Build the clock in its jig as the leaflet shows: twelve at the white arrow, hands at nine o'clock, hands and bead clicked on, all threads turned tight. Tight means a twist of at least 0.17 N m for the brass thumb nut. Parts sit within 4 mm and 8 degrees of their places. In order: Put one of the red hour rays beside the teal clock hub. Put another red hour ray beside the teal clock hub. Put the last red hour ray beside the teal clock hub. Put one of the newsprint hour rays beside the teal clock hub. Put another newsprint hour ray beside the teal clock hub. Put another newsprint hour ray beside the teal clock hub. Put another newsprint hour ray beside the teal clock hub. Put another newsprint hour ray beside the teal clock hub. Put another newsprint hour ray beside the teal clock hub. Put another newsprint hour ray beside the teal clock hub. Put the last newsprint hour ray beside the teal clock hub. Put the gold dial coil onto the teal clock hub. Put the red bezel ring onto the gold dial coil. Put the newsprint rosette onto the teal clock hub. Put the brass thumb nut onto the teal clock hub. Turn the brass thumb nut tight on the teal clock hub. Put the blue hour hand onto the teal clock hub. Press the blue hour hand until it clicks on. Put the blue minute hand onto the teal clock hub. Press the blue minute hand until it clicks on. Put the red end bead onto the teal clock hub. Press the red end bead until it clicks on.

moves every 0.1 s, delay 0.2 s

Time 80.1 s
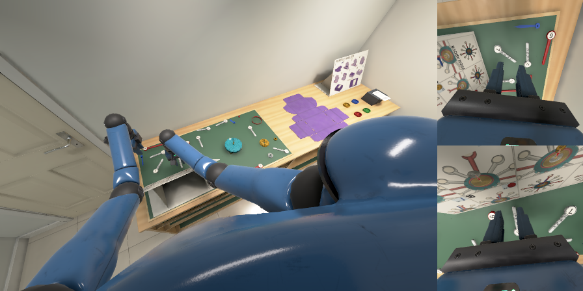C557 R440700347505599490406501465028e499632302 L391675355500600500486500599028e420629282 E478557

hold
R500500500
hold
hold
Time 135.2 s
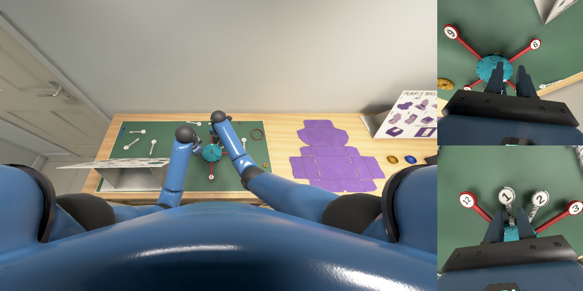C562 R501694362503600504586500448028e533640287 L468674336502598518433488573028e447652256 E500562

R519476540497526500500 L437474500507494508500
R522474544498528501500 L435478494505491507500
R523470544500527501500 L435481489505489505500
R523469542500527501500 L436483483505487504500
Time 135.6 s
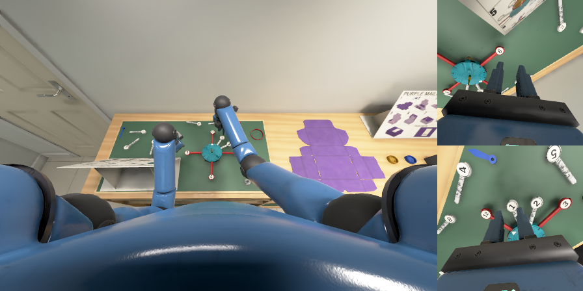C562 R507682374503600500569498428028e532632300 L444663338491595530432472568028e445652255 E500562

R522470539500527501500 L436483480505485503500
R520474534501524500500 L436481480505484503500
R516478527501519500500 L437478480506484504500
R511484519501513501500 L438475480507485506500
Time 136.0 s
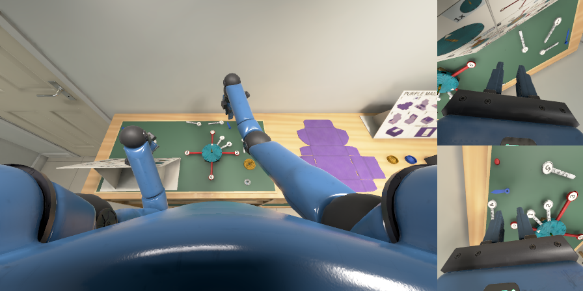C562 R517669393501600498533498406028e535616316 L415655332480592534423464552028e443652252 E500562

R507490512501508501500 L439472480507486507500
R504495505501504500500 L441470477507486508500
L442470472506486509500
L445474465504486508500
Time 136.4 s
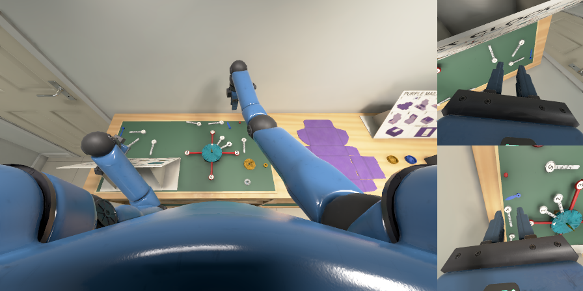C562 R522662402500600499512499401028e537606323 L388644324466586538416454530028e438651256 E500562

L448480459502486506500
L454491451500486503500
L462503445497486499500
L474518443495486494500
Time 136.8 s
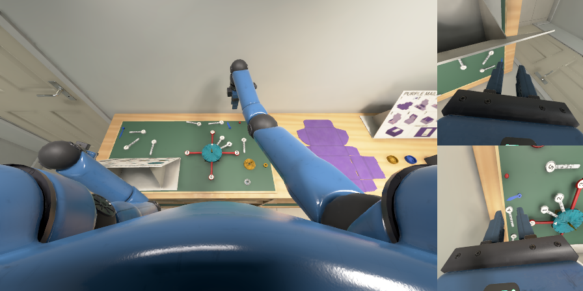C562 R523662402500600500511500401028e537606324 L364633309450579535418444509028e430650258 E500562

L486529445495488491500
L499533459495491490500
L508533474496495490500
L508527488497498493500
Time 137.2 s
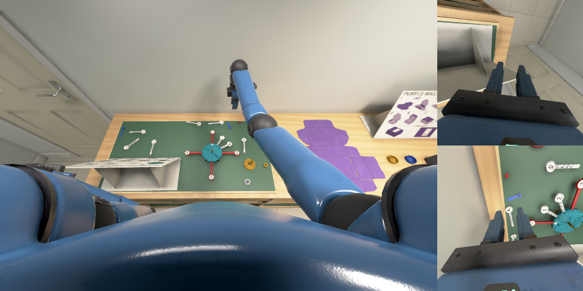C562 R523662402500600500511500401028e538606324 L352640286451584520413450496028e429651253 E500562

L504519496499499497500
L501510500
hold
hold
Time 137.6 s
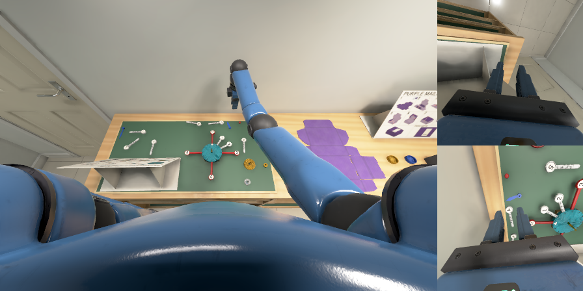C562 R523662402500600500511500401028e537606324 L354651279459590515409459494028e435652250 E500562

hold
B500503500
B500513501
B501527501
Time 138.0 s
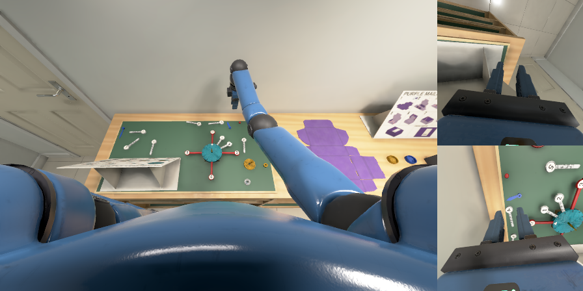C562 R523662402500600500511500401028e537606324 L354652279459590515409459494028e435652250 E500562

B501538501
B501543502
B501542503
B501534502
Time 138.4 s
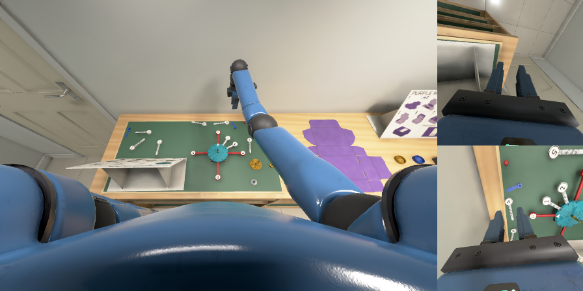C562 R523662402500600500511500401028e537606323 L354652279458590515409459494028e435652250 E500562

R504500500 B500521500
L508495499
hold
hold
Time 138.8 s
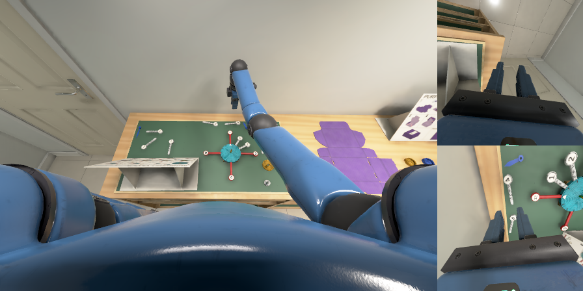C562 R524662402501600500511500401028e541606323 L355653279459590515409460494028e439652250 E500562

hold
hold
hold
hold
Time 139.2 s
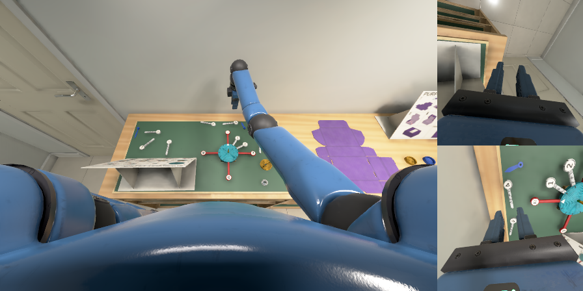C562 R522662402500600500511500401028e536606324 L354652279458590515409459494028e434652250 E500562

hold
hold
hold
R500500500 L500500500
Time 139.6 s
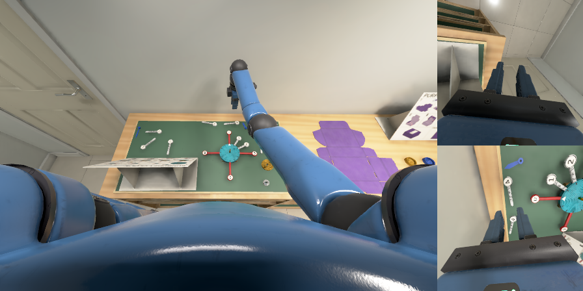C562 R523662402500600500511500401028e538606324 L354652279459590515409459494028e436652250 E500562

R498504500e500504500 L499505500e500504500
R498511500e500512500 L499512500e500511500
R500518500e500518500 L499518500e500518500
R501523500e500521500 L500523500e502521499
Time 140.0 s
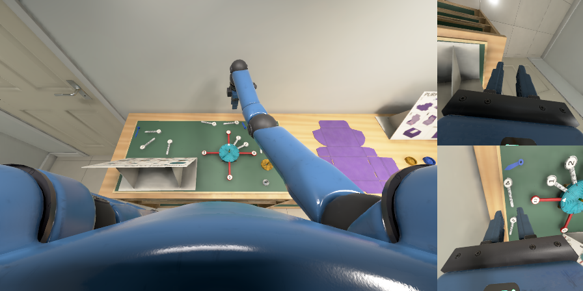C562 R523662402500600500511500401028e537605324 L354653279459590515409459494028e436652250 E500562

R501526500e500521500 L501526500e504521499
R500523500e500521500 L501522500e502521499
R500519500e500521500 L500519500e499521500
R500519500e500521500 L499520499e499521500
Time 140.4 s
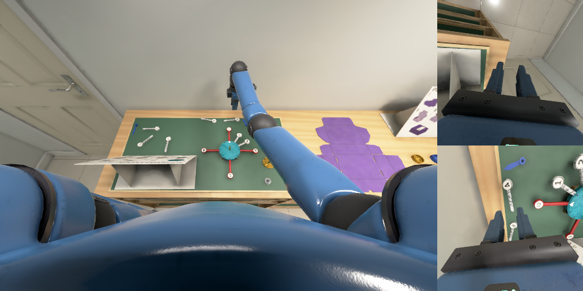C562 R522664402500600500511500401028e537606324 L354654279459590515409459494028e437652249 E500562

R500521500e500521500 L499521499e500521500
R500521500e500521500 L500521500e500521500
R500520500e500521500 L501520500e500521500
R500520500e500521500 L501520500e500521500
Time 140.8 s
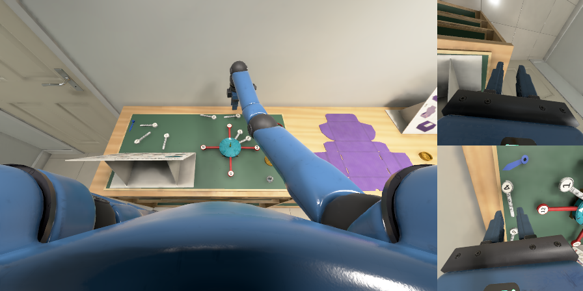C562 R523664402500600500511500401028e537604324 L354654279459590515409459494028e437651250 E500562

R500517499e500521500 L500517500e497520501
R500511499e500518500 L500511500e495518502
hold
R500500500
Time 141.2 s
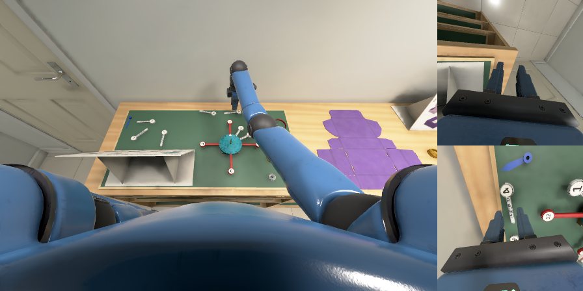C562 R523663402500600500511500401028e537605324 L354653279459590515409459494028e436651250 E500562

hold
hold
hold
R500509500
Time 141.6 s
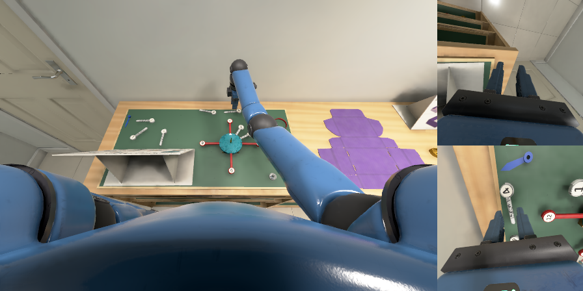C562 R523662402500600500511500401028e537605324 L354652279459590515409459494028e435652250 E500562

R500518501
R501523501
R501524500
R500521500
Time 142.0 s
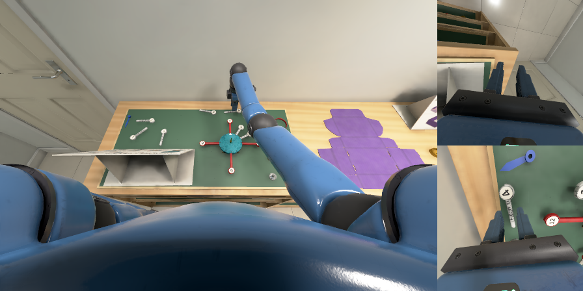C562 R523667402500600500511500401028e537605324 L354652279459590515409459494028e436652250 E500562

R500515500
R500507500
R500502500
hold
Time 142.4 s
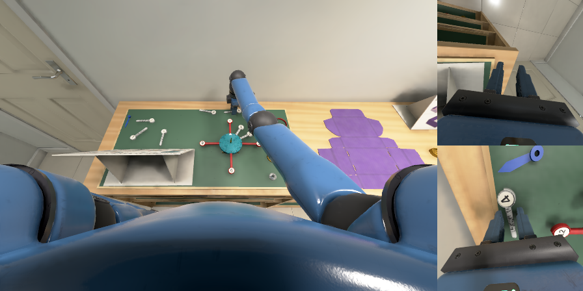C562 R523675402500600500511500401028e537603325 L354652279459590515409459494028e435652250 E500562

hold
hold
hold
R499500500
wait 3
R500500500500500500472
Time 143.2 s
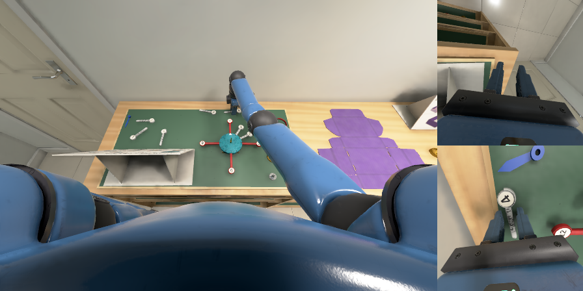C562 R522675403500600500511500401028e537603325 L354652279459590515409459494028e435652250 E500562

hold
hold
hold
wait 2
R500496499
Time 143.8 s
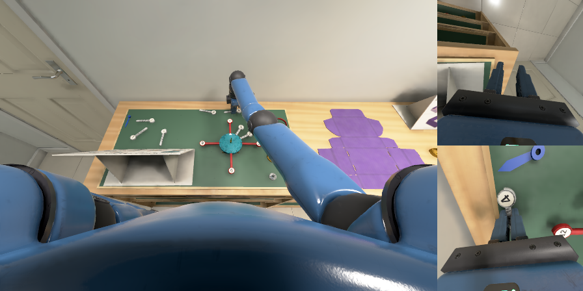C562 R522675403500600500511500401010e537602325 L354652279459590515409459494028e436652250 E500562

R500489499
R500483500
R500480500
R500485500
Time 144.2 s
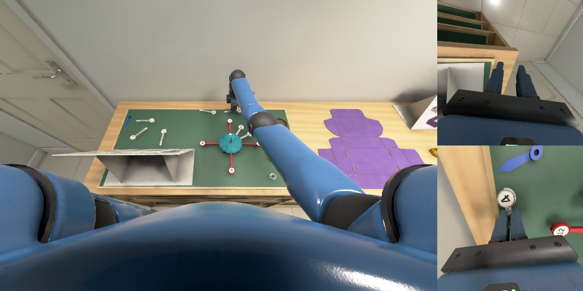C562 R522673402500600500511500401010e537604324 L354652279459590515409459494028e436652250 E500562

R500495500
R500501500
L500500500
hold
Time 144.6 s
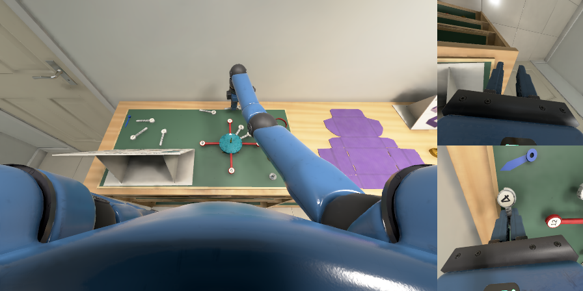C562 R522667403500600500511500401010e537605324 L354652279459590515409459494028e436652250 E500562

hold
R500498499 L500499499
R500494499e501496499 L500495500e500495500
R500489500e500489500 L500489500e500489500
R500484500e500483501 L500484500e500483500
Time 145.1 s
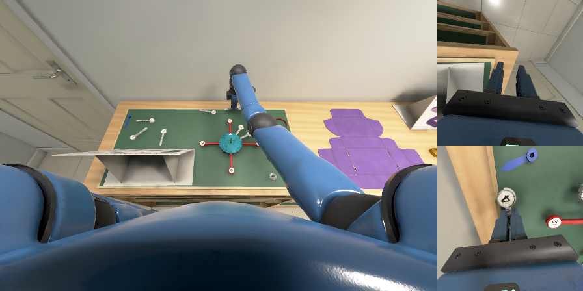C562 R522668402500600500511500401010e537605324 L354652279459590515409459494028e435652250 E500562

R501480500e501481500 L500480499e499481500
R501475500e501480500 L500475499e496479501
R500475500e500480500 L500475500e497479501
R500477499e500480500 L500477500e498479501
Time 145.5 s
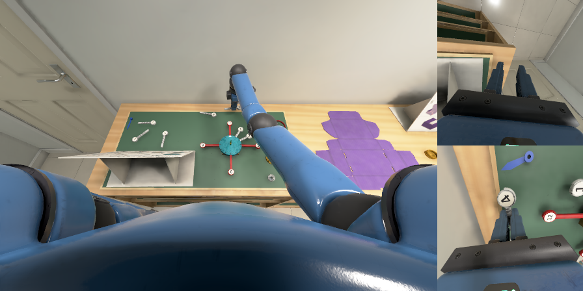C562 R522667402500600500511500401010e537605324 L354652279459590515409459494028e435652250 E500562

R500479499e500480500 L500479500e500480500
R500479500e500480500 L500479500e500480500
R500481500e500480500 L500481500e501480500
R500480500e500480500 L500480500e501480500
